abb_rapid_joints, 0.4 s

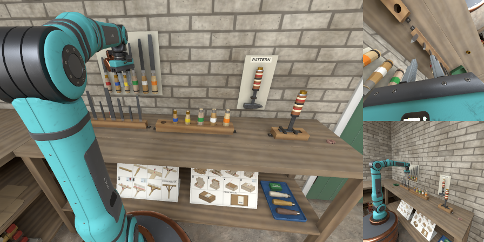R joints 13 -6 97 0 89 -51, 583 -118 264, 0 -1 -100, -62 78 0, 34. Camera -296 -140 507, 83 -26 -49, -31 -95 -1
MoveAbsJ [12.6,-5.8,97.0,-0.3,88.7,-51.1], vmax, fine, tool0;
g_MoveTo 34.0;

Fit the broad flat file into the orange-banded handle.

MoveAbsJ [2.1,-2.7,92.2,-0.1,90.4,-65.4], vmax, fine, tool0;
